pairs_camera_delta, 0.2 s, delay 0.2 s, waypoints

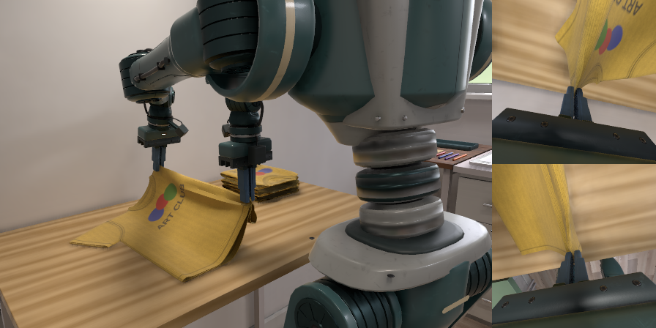R 3 68 830, 3 97 23, 75 -18 64, 4. L -253 7 1115, -12 91 39, -75 17 -64, 4. Base. Camera 1186, -2 -97 -23

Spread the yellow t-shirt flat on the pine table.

R: position x=-3 y=-22 z=-6 rotation rx=-0.3 ry=-0.5 rz=-0.1 grip=+2 | L: position x=-11 y=-21 z=-13 rotation rx=-0.3 ry=+0.0 rz=+0.3 grip=+1 | base forward=+0 left=-1 turn_left=+0.0
